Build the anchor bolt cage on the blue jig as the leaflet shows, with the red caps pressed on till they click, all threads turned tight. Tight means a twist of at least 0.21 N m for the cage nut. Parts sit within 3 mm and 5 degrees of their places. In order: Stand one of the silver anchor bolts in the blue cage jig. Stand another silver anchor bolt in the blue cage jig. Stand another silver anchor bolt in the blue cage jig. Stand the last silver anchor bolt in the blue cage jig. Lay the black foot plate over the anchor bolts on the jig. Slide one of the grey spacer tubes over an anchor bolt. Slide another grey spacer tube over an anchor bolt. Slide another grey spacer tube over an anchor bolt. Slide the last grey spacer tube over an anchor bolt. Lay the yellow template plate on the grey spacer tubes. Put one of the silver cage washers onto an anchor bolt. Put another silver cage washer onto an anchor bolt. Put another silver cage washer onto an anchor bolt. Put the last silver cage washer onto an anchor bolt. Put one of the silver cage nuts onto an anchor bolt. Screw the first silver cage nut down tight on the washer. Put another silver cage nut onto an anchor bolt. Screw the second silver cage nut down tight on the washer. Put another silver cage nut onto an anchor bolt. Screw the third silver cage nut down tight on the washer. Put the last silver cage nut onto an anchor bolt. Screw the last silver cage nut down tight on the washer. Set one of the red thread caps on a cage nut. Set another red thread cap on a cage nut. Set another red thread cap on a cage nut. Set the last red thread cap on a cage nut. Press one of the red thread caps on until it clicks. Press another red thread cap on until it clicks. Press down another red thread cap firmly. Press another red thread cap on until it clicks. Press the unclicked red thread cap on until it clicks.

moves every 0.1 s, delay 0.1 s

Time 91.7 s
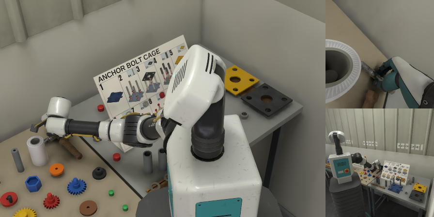C541 R393801568512599507432503573015t517533625i521564627m504561628r490540566l479539560e477745511

Rt499519493
Rt499521492
hold
hold
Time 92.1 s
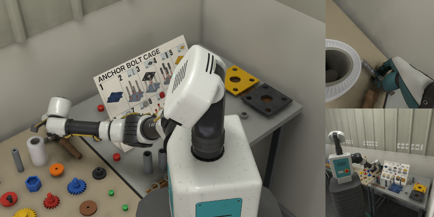C541 R393801568512599507432503573013t517536624i521565627m504562629r490540566l479539560e477745511

Rt495502500
R501499500t494503500
R501496500t493505499
R502492499t495511497m501491496
